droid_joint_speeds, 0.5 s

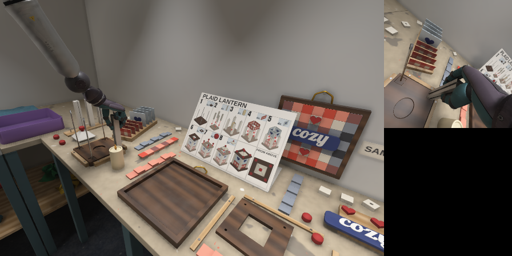R joints -15 41 -4 115 18 -14 -11, 543 91 132, 2 -3 -100, 100 6 1, 18, tips 16 29 124, 24 62 125, 6 62 125, -10 43 56, -22 41 51. Torso joints 777. Base. Camera 239 -646 466, 67 62 -41, 69 -72 4

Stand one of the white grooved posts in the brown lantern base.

[0.11, -0.04, 0.08, -0.01, -0.12, 0.05, -0.03, 0.97, 0.000, 0.000, 0.000, 0.000, 0.000, 0.000, 0.000, 0.000, 0.000, 0.000, 0.000, 0.000, 0.000, 0.000, 0.000, 0.000, 0.000, 0.000, 0.000]
